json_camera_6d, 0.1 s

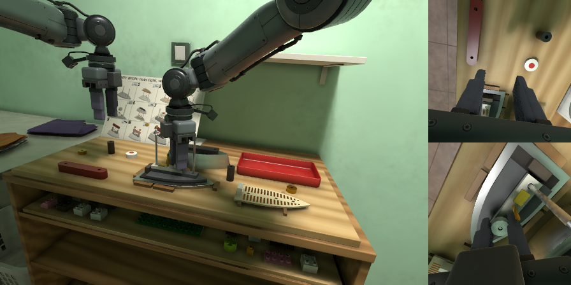R -96 55 605, -7 95 31, -53 -30 80, 24. L -302 -81 629, -7 95 32, 24 -29 93, 42. Base. Camera 321, 7 -95 -31
{"right": {"position": [-0.096, 0.055, 0.605], "rotation": [-0.848, 0.111, -0.518, -0.526, -0.302, 0.795], "gripper": 0.024}, "left": {"position": [-0.302, -0.081, 0.629], "rotation": [-0.969, -0.139, 0.204, 0.237, -0.291, 0.927], "gripper": 0.042}, "base": [0.000, 0.000, 0.000]}

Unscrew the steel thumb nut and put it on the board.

{"right": {"position": [-0.096, 0.054, 0.606], "rotation": [-0.930, 0.054, -0.364, -0.362, -0.317, 0.877], "gripper": 0.039}, "left": {"position": [-0.303, -0.080, 0.629], "rotation": [-0.969, -0.138, 0.205, 0.237, -0.291, 0.927], "gripper": 0.042}, "base": [0.000, 0.000, 0.000]}
